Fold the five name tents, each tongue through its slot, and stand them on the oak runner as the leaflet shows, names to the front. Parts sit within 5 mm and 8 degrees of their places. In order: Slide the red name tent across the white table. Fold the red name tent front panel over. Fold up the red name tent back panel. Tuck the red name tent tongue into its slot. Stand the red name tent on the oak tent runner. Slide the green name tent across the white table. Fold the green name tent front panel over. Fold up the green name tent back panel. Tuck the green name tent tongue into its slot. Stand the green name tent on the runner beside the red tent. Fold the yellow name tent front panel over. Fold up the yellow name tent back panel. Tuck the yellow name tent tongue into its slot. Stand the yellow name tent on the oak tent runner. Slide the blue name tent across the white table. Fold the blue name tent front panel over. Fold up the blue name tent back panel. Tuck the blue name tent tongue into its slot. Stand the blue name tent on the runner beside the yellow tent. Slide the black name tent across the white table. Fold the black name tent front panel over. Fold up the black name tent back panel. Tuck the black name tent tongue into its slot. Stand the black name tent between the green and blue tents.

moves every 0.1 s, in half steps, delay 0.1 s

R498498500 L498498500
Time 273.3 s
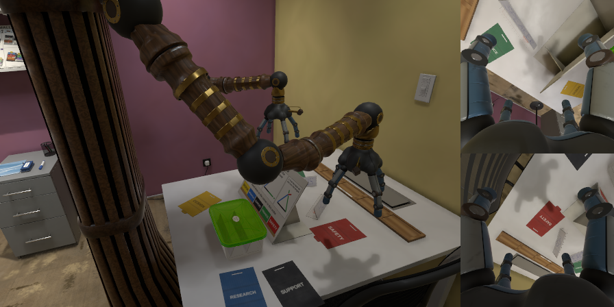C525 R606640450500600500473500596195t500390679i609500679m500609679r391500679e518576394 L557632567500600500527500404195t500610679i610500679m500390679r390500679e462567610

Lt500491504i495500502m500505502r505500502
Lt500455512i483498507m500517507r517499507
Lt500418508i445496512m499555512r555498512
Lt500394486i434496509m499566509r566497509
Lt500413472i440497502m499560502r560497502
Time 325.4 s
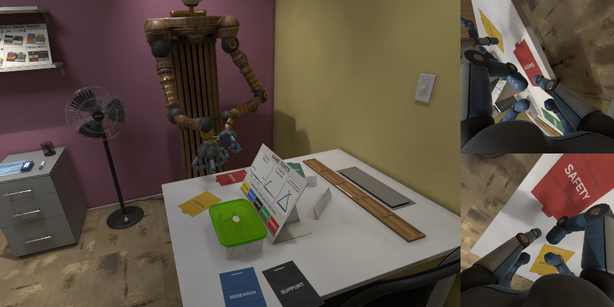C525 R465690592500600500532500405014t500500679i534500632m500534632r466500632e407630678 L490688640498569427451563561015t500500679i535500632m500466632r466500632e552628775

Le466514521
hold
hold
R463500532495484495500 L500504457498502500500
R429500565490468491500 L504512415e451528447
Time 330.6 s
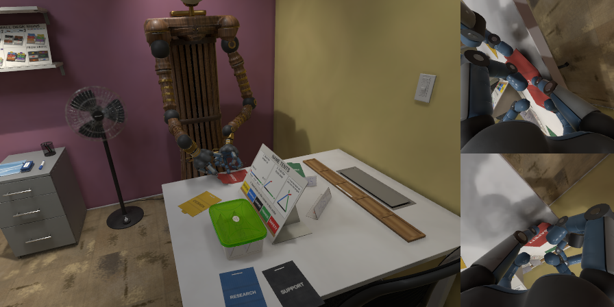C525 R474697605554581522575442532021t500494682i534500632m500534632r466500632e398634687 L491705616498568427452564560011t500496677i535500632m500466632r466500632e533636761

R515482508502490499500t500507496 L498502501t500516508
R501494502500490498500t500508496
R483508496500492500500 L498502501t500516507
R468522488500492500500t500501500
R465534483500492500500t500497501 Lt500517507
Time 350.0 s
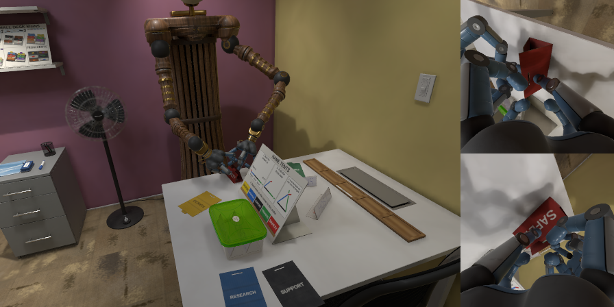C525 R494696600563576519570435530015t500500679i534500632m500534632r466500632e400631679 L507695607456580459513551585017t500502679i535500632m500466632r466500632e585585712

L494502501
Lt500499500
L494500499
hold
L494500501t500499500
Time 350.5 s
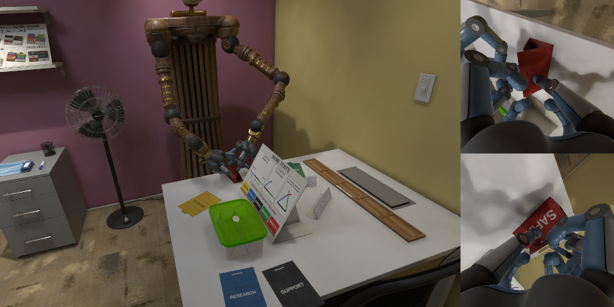C525 R494696600563576519570435530015t500500679i534500632m500534632r466500632e400631679 L506696606456580459513551585016t500501679i535500632m500466632r466500632e584586712

L494502501
L494502501
R500500502 L494502501t500499499
Lt500498499
L494500499t500500499
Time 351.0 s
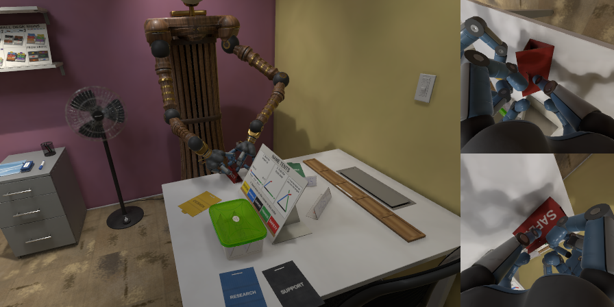C525 R494697600563576519570435530015t500500679i534500632m500534632r466500632e400631679 L505696606456580459513551585014t500499679i535500632m500466632r466500632e583587712

R501502502 Lt500501500
Rt500501500 L496500501
R500498502t500499500 L499496504
R494494501t500499500 L507490506
R484490496 L516488510
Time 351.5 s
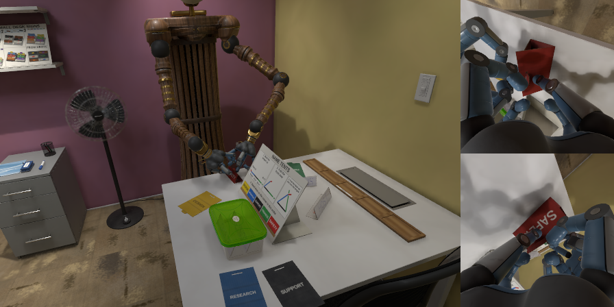C525 R493696600563576519570435530014t500500678i534500632m500534632r466500632e400631679 L506696606456580459513551585015t500500679i535500632m500466632r466500632e584586712

R474484489 L525488514
R461488484 L536494519e517486514
R446504476 L550508525e518488519
R448514477 L547514526
R472508487 L523508514
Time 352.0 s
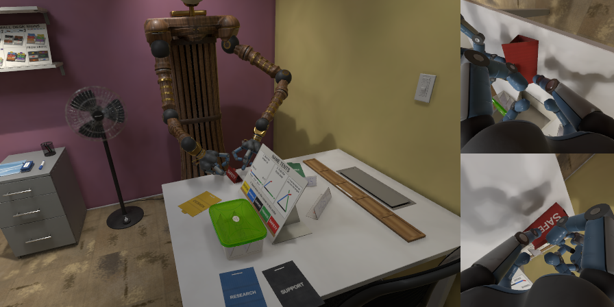C525 R483696595563575519570435530015t500500679i534500632m500534632r466500632e397631678 L517696611456580459513551585015t500500679i535500632m500466632r466500632e589584718

hold
R498500501
hold
R498498501
hold
hold
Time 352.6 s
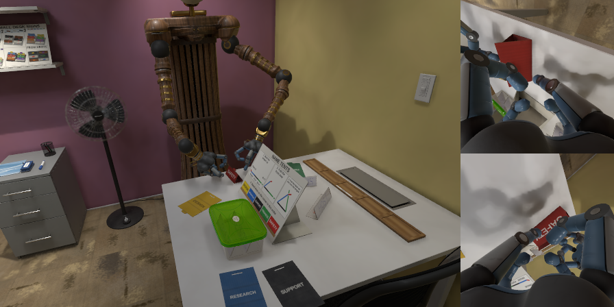C525 R482697595563576519570435530015t500500679i534500632m500534632r466500632e397631678 L517697612456580459513551585015t500500679i535500632m500466632r466500632e589584719

R500496502
hold
hold
hold
L496496501e492518508
Le485542527
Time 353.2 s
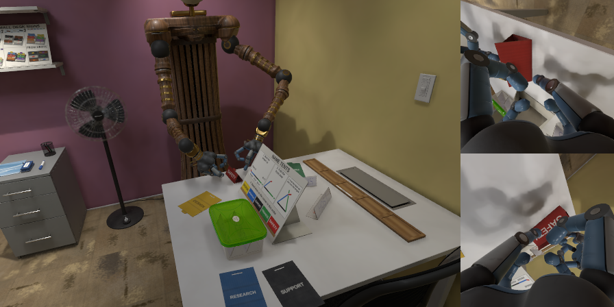C525 R482696595563576519570435530015t500500679i534500632m500534632r466500632e397631678 L517697612456580459513551585015t500500679i535500632m500466632r466500632e589585720

Le479554536
Le474556537
Le471554534
L498500501e468554531
Le464554528
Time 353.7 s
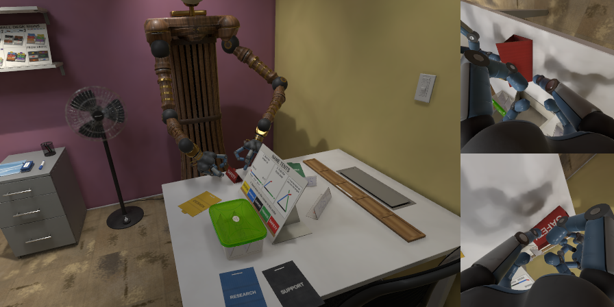C525 R482696595563576519570435530015t500500679i534500632m500534632r466500632e397631678 L517697612455580460513551585015t500500679i535500632m500466632r466500632e582600731

Le460552527
Le459550525
Le455548522
Le452548519
L498498500500498498500e451546517
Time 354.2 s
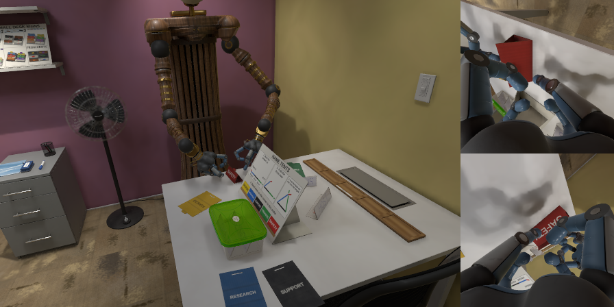C525 R482696595563576519570435530015t500500679i534500632m500534632r466500632e397631677 L517697612455580460513551585015t500500679i535500632m500466632r466500632e571614739

Le450542512
Le448540512
Le446538509
Le445536505
Le444532503
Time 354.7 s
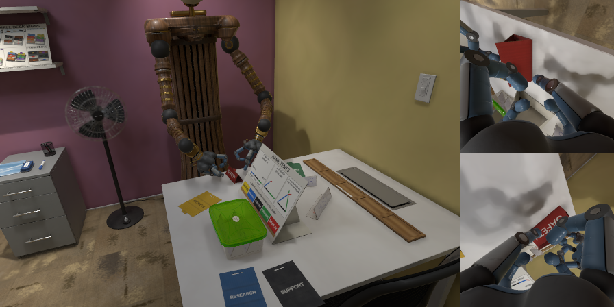C525 R482696595563576519570435530015t500500679i534500632m500534632r466500632e397631677 L517696612456580459513550585015t500500679i535500632m500466632r466500632e557625744

Le444530501
Le445526499
Le448524495
Le450520494
Le452518492
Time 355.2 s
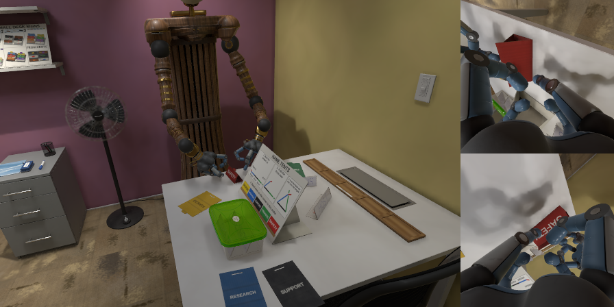C525 R482696595563576519570435530015t500500679i534500632m500534632r466500632e397631677 L517697612456580459513550585015t500500679i535500632m500466632r466500632e541633744

Le455514491
Le459512490
Le463510491
Le467508490
Le472506489
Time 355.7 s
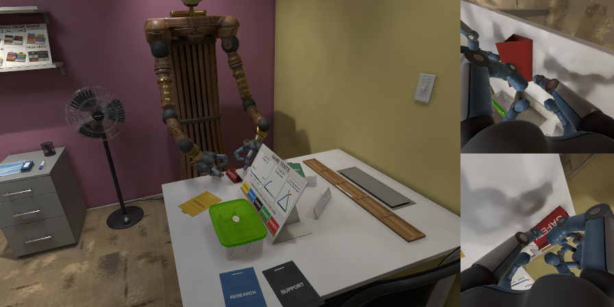C525 R482696595563576519570435530015t500500679i534500632m500534632r466500632e397631677 L517697612456580460513550585015t500500679i535500632m500466632r466500632e529636743

L500498502e476504490
Le478502490
Le480502491
Le482502489
Le484502490
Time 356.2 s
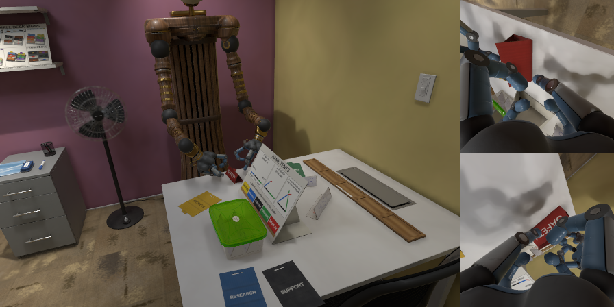C525 R482696595563576519570435530015t500500679i534500632m500534632r466500632e397631677 L517696612456580459513550585015t500500679i535500632m500466632r466500632e522638742

hold
hold
hold
R500474502 L501474502
R498448501 L500448502
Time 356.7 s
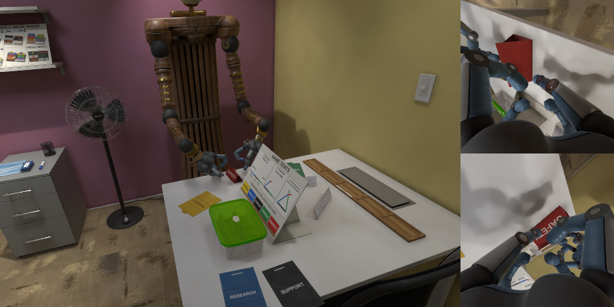C525 R482694595563576519570435530015t500500679i534500632m500534632r466500632e397631678 L517694612456580459513550585015t500500679i535500632m500466632r466500632e520638741

R481438495 L488442497509490496500
R460438488 L476450490519480490500
R435446480 L467464484526472486500
R416454473 L461478482530466485500
R406456471 L459484482531464483500
